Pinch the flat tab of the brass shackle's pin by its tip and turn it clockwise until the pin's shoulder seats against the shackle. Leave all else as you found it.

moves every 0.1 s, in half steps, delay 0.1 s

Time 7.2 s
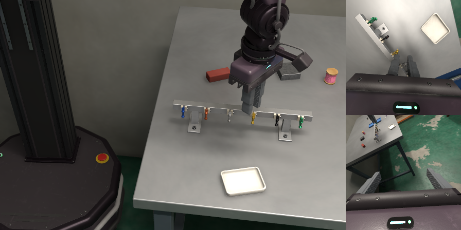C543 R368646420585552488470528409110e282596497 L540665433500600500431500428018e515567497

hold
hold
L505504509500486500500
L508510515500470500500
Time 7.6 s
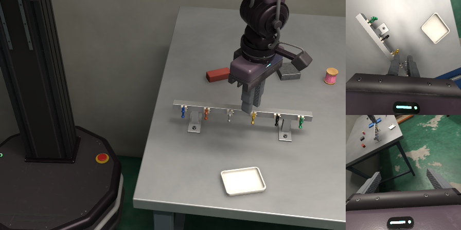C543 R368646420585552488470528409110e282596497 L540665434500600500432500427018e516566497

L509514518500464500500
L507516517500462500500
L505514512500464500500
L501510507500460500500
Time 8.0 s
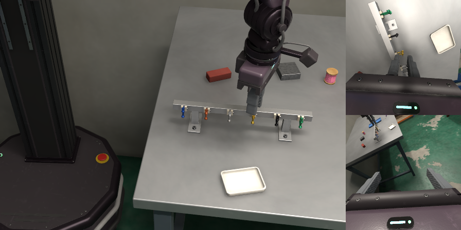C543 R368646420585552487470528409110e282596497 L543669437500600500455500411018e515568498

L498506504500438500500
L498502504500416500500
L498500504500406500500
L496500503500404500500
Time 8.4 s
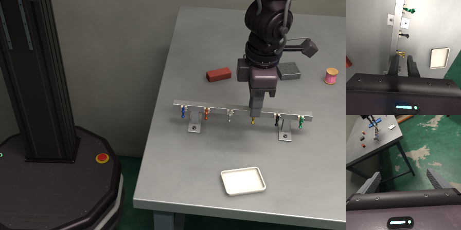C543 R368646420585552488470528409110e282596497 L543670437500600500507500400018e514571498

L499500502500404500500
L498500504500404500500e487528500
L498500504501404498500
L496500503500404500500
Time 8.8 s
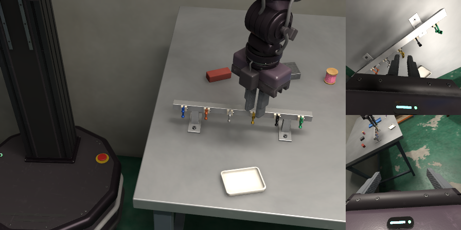C543 R368646420585552488470528409110e282596497 L543671437500600500573500431018e512576499

L497500501500404500500
L498500504500404500500
L497500501500404500500
L496500503500404500500
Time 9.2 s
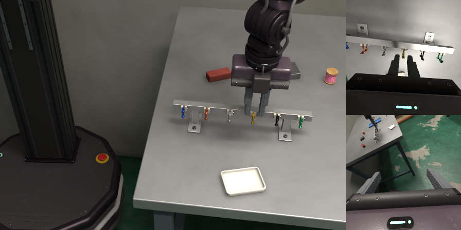C543 R368646420585552488470528409110e282596497 L543671437500600500600500499018e509581499

L499500502500404500500
L498500504500404500500
L496500503500404500500
L498500504500404500500
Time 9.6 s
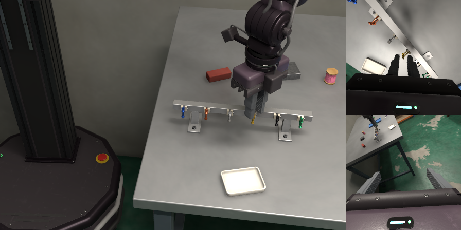C543 R368646420585552488470528409110e282596497 L543672437500600500574500567018e507585499

L499500502500404500500
L497500501500412500500
L497500501500446500500
hold
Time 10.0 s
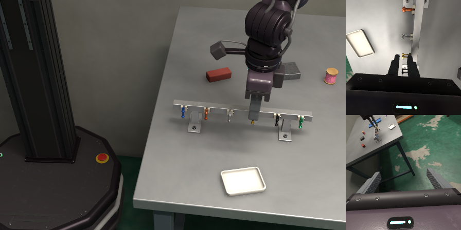C543 R368646420585552488470528409110e282596497 L543672437499600500515500599018e504589498

hold
L498496504498500499492
hold
hold
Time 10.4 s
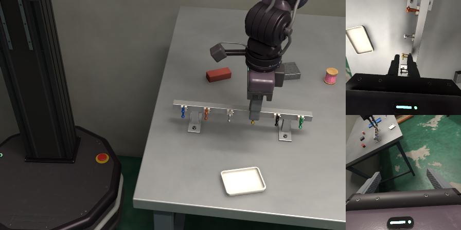C543 R368646420585552488470528409110e282596497 L543672437500600500512500599018e503589499

L497498501
hold
L499498502500500500496
hold
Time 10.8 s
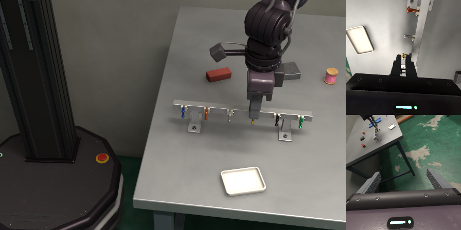C543 R368646420585552488470528409110e282596497 L543672437500600500512500599003e503589499

L498498504500500500497
L498498504500508500500
L498498504501546498500
L498498504501586498500
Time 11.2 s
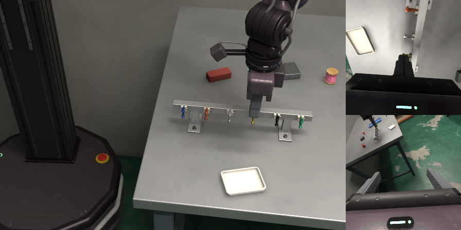C543 R368646420585552488470528409110e282596497 L543672437500600500520500598001e503589498

L498498504500602500500
L498498504500604500500e511486496
L498498504500604500500
L498498504501604498500
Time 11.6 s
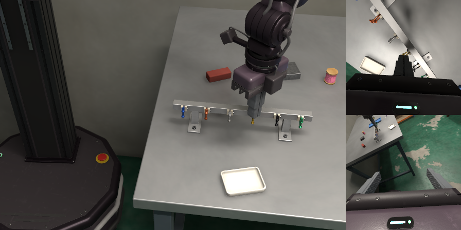C543 R368646420585552488470528409110e282596497 L543672437500600500583500556001e506585499

L498498504501604498500
L498498504500606500500
L498498504500606500500
L498498504501604498500
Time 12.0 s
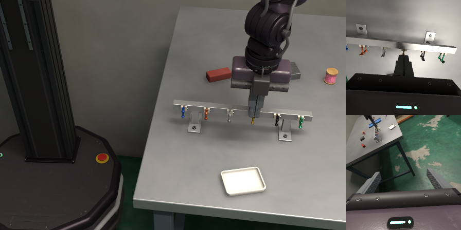C543 R368646420585552488470528409110e282596497 L543672437499600500598501478001e509581499

L496498503501604498500
L496498503500604500500
L498498504500604500500
L498498504498604499500
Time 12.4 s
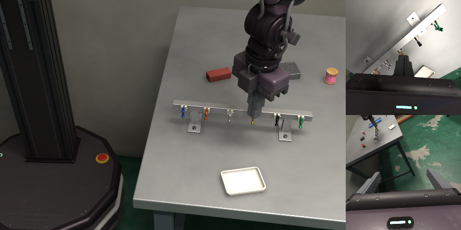C543 R368646420585552488470528409110e282596497 L543672437500600500551500414001e512576498

L498498504498606499500
L498498504501606498500
L496498503501604498500
L496498503500604500500
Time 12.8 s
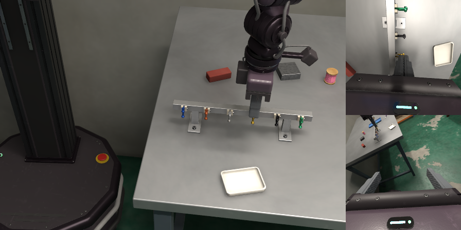C543 R368646420585552487470528409110e282596497 L543672437500600500473500404001e514571497

L496498503500604500500
L496498503500604500500
L496498503500604500500e500496496
L496498503500606500500
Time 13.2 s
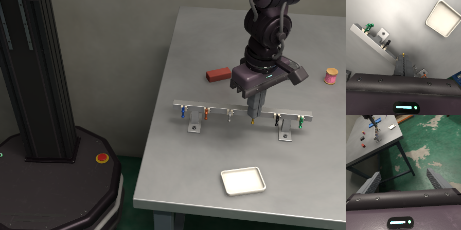C543 R368646420585552488470528409110e282596497 L543672437500600500411500454001e515568496

L496498503500606500500
L496498503500604500500
L496498503500604500500
L496498504500598500518
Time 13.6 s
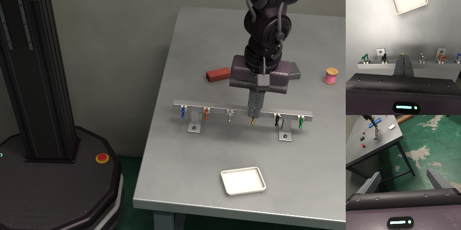C543 R368646420585552488470528409110e282596497 L543672437500600500405500532001e516565495

L496498504499560502500
hold
L496498504500502500500
hold
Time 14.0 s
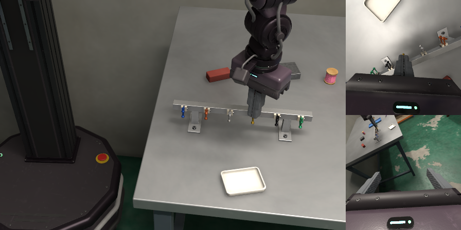C543 R368646420585552488470528409110e282596497 L543672437500600500424500565001e516564495

L499496502
L500496500500492500500
L499498502500452500500
L499498502500412500500
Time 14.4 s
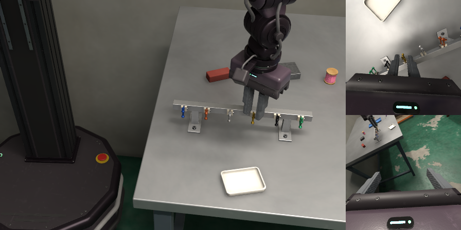C543 R368646420585552488470528409110e282596497 L543672437500600500419500559018e516564495

L498498504500396500500
L496496503500392500500
L498498504500392500500
L499498502500392500500
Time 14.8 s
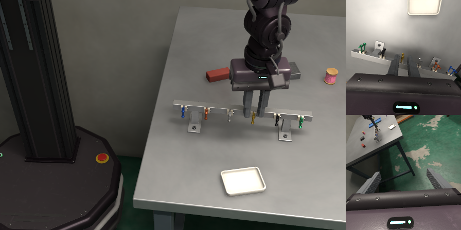C543 R368646420585552488470528409110e282596497 L543672437500600500401500483018e515566495

L497498501500392500500e491524505
L498498504500392500500
L497498505500392500500
L499496502500392500500
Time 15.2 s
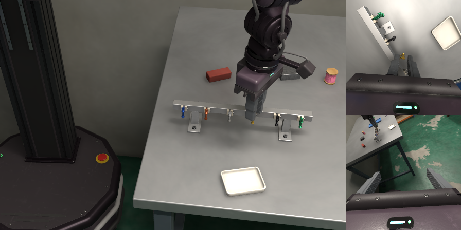C543 R368646420585552488470528409110e282596497 L543673437500600500447500415018e514570497

L497496501500392500500
L496498503500392500500
L498498504500392500500
L498498504500392500500
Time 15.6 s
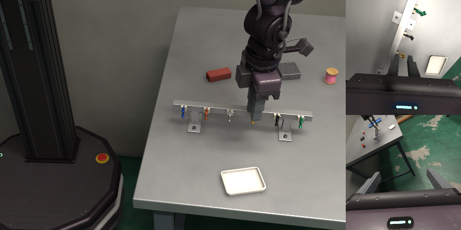C543 R368646420585552488470528409110e282596497 L543672437500600500528500404018e513573498

L498498504500392500500
L496498503500392500500e486528497
L497498501502392501500
L496498503502392501500
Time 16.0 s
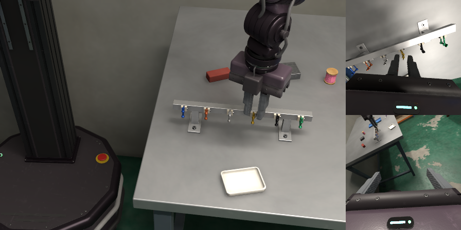C543 R368646420585552488470528409110e282596497 L543673437500600500590500457018e511578499

L499498502500394500500
L498498504500394500500
L498496504500392500500
L498498504500392500500
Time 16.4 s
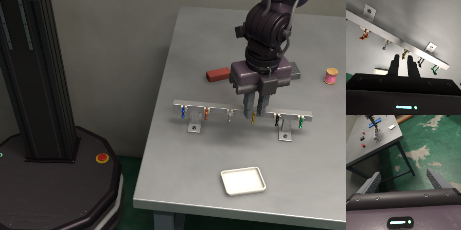C543 R368646420585552488470528409110e282596497 L543673437499600500593500537018e508583499

L497498501500392500500
L497498501500392500500
L497498501500392500500
L499498502500392500500e478526491
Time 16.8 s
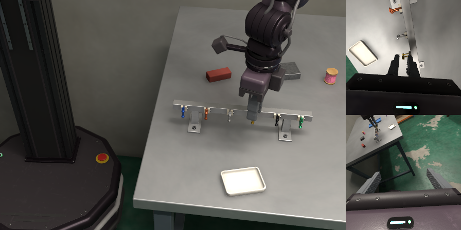C543 R368646420585552488470528409110e282596497 L543673437500600500534500594018e505587498

L499498502500392500500
L496498503500392500500
L499496502501392498500e473528491
L499498502500400500500e459540484
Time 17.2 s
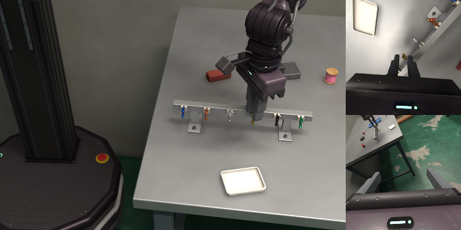C543 R368646420585552488470528409110e282596497 L543673437500600500453500588018e500593497

L496498503500440500500
L496498503501480498500
hold
hold
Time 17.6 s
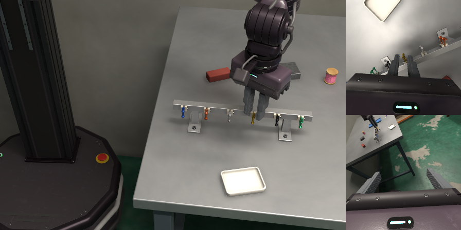C543 R368646420585552488470528409110e282596497 L543673437500600500423500564018e494598496

L499498502e494502495
L499500502500502500492e492504494
Le496504496
hold
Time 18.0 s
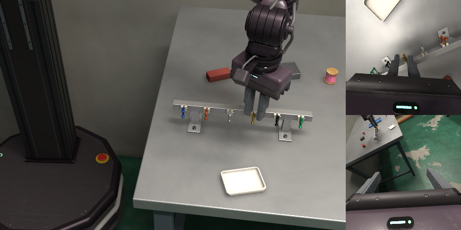C543 R368646420585552488470528409110e282596497 L543673437500600500424500565018e493599495

L499496502498500499495
L499496502500500500496
L498498504500500500497
L497498501500506500500
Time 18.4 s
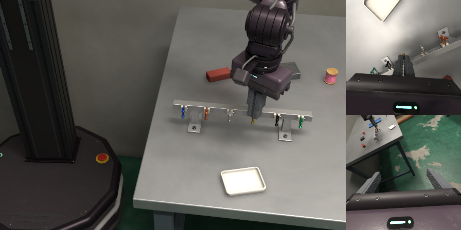C543 R368646420585552487470528409110e282596497 L543673437500600500424500565001e493599495

L499498502500544500497
L499498502500584500500
L499498502500600500500
L497498501500604500500
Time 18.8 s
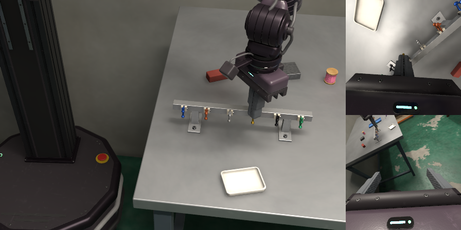C543 R368646420585552488470528409110e282596497 L543673437500600500458500591001e496597496

L497498501500604500500
L496498503500604500500
L498498504500604500500
L498498504500604500500
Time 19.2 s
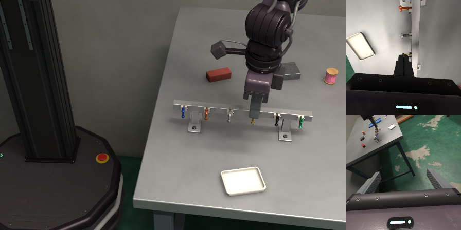C543 R368646420585552488470528409110e282596497 L543673437500600500537500593001e501592497

L498498504500604500500
L498498504500604500500
L498498504500604500500
L498498504501604498500e509486500
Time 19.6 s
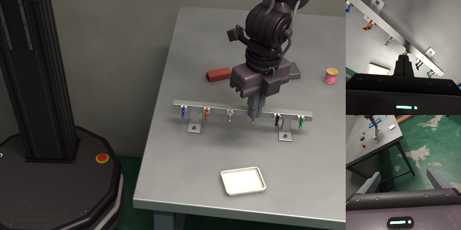C543 R368646420585552487470528409110e282596497 L543673437499600500593501538001e505587498

L498498504501604498500
L498498504500604500500
L498498504500604500500
L500498504499604497500
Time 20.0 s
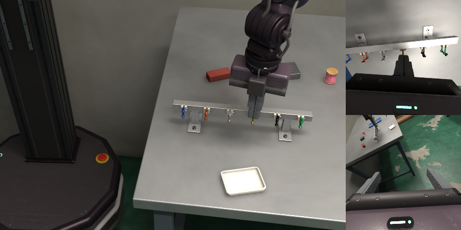C543 R368646420585552488470528409110e282596497 L543673437499600500591501459001e508583498

L500498504499604497500
L500498504501602498500
L500498504501602498500
L501498503500604500500
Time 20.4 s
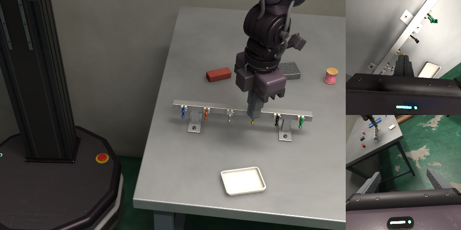C543 R368646420585552488470528409110e282596497 L543673437500600500534500406001e511578498

L501498503500604500500
L501498503501604498500e504488493
L501498503499604497500
L501498503498604499500
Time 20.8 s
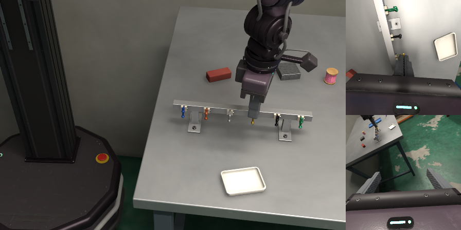C543 R368646420585552488470528409110e282596497 L543673437500600500455500411001e513574497

L499498502498604499500
L499498502499604497500
L499498502501604498500
L499498502500604500500
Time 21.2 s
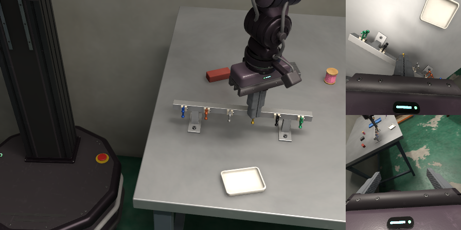C543 R368646420585552488470528409110e282596497 L543673437500600500404500471001e514570497

L499498502498604499500
L499498502498596499517
L499498502500558500500
L497498501500520500500
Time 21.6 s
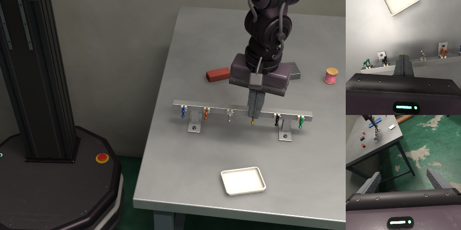C543 R368646420585552487470528409110e282596497 L543673437500600500409500542001e515567495

hold
hold
hold
L498498504500492500500
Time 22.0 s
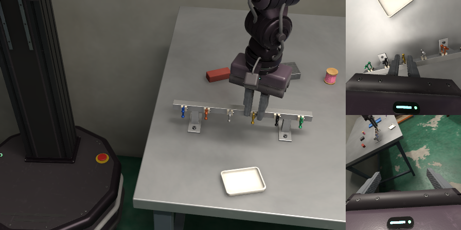C543 R368646420585552488470528409110e282596497 L543673437500600500411500546017e515566495

L498498504500452500500
L498498504500412500500
L496498503500396500500e493522505
L496496503500392500500
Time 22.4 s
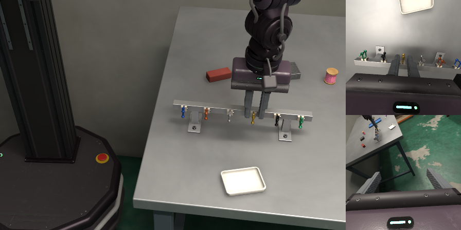C543 R368646420585552487470528409110e282596497 L543673437500600500400500501017e515568495

L498498504500392500500
L499498502500392500500
L498498504500392500500
L496496503500392500500
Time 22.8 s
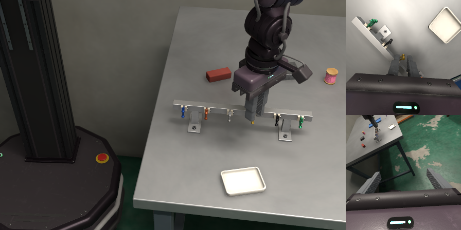C543 R368646420585552488470528409110e282596497 L543673437500600500432500426017e514572497

L498496504500392500500
L499498502500392500500e486528497
L496498503502392501500
L496498503500392500500
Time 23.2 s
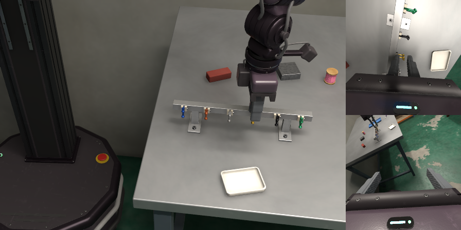C543 R368646420585552488470528409110e282596497 L543673437500600500510500400017e512576498

L497498501500394500500
L496498503500394500500
L498498504500392500500
L498498504500392500500
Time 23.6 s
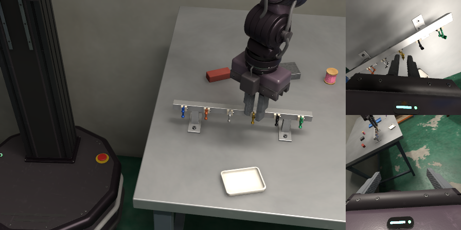C543 R368646420585552488470528409110e282596497 L543673437500600500580500440017e509580499

L499498502500392500500
L496498503502392501500e481526493
L497496501500392500500
L499498502500392500500
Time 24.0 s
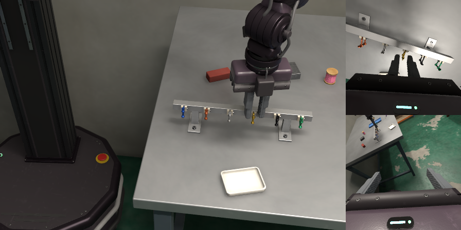C543 R368646420585552488470528409110e282596497 L543673437500600500598500520017e506585499

L498498504500392500500
L496498503500392500500
L497498501500392500500
L499498502500392500500
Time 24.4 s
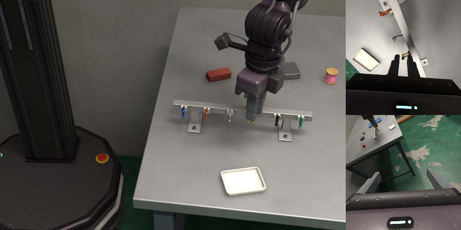C543 R368646420585552488470528409110e282596497 L543673437500600500551500586017e503590498

L499498502500392500500
L499498502500394500500
L497496501500394500500e468530489
L498496499498392499500e448544483
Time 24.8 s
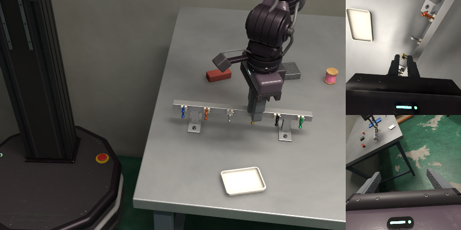C543 R368646420585552488470528409110e282596497 L543673437500600500470500595017e498595497

L497498501498392499500e428554478
L498498504500400500500e424550478
L497498505503440499500
L498498504501480498500
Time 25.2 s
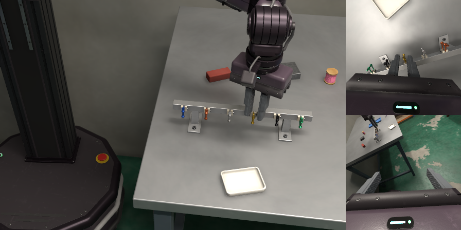C543 R368646420585552488470528409110e282596497 L543673437499600499412499548017e484605492

hold
L499498502
L499496502500502500493
hold
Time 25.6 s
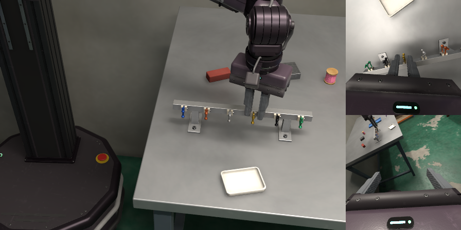C543 R368646420585552488470528409110e282596497 L543673437500600500411500545017e482606492

L497496501500500500493
L497498501
hold
L499498502501500498496
